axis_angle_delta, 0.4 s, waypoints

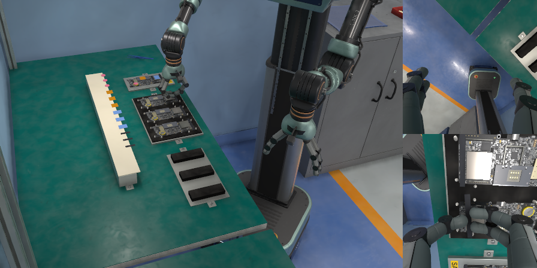R 199 -371 30, 0 0 -100, 82 -57 0, 2, tips 0 -12 130, 12 8 131, -12 8 130. L 513 215 203, 0 0 -100, 0 -100 0, 126, tips 0 75 145, 12 -74 147, -12 -74 147. Base. Camera 1459 432 1004, -70 -37 -61, -49 87 4

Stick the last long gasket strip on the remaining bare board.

right position: -2.0 -0.4 -1.3; rotation: 0.07 0.06 -1.00 4.7; gripper: 0.0; thumb: 0.0 0.1 0.0; index: 0.0 -0.1 -0.1; middle: 0.0 -0.1 0.0
left position: 0.1 0.0 0.0; rotation: 0.84 -0.54 -0.02 0.1
base: 0.0 0.0 0.0
